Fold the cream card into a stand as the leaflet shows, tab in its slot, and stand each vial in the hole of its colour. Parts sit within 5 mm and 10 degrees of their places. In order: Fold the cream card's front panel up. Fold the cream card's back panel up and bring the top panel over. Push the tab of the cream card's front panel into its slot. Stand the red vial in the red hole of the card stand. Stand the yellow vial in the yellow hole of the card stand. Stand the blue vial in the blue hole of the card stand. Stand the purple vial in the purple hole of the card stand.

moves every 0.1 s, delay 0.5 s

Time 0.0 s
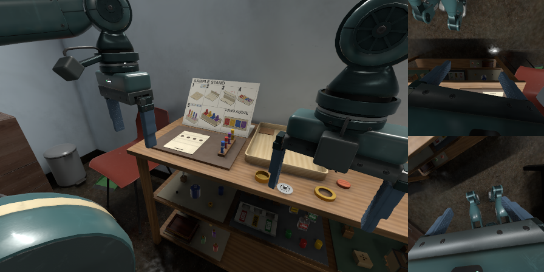C527 R542551298500600500578500438110e596509247 L464542334500600500422500563110e402501294 E539527

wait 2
B502503501
B503506503
B505509505
B506511506
B508514506
B509517508
B510519510
B512521511
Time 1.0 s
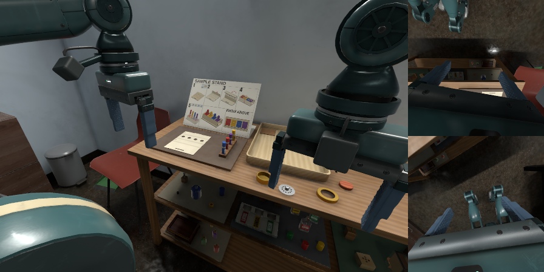C527 R542551298500600500578500438110e596509246 L464542334499600500422500563110e403501293 E539527

B513524511
B514526512
B515529514
B517530515
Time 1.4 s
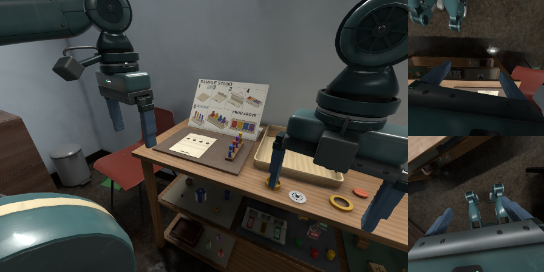C527 R542551298500600500578500438110e597509246 L464542334499600500422500563110e403501293 E539527

B517531516
B518533516
B519536517
B520537518
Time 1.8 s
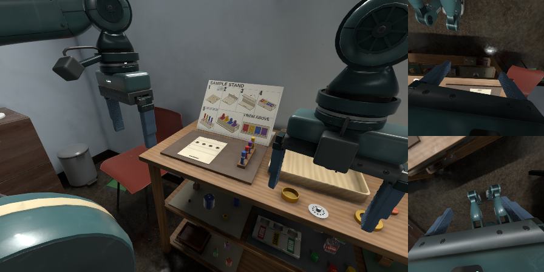C527 R542551298500600500578500438110e597509245 L464542334500600500422500563110e403501293 E539527

B520538519
B520538518
B521539519
B521539519
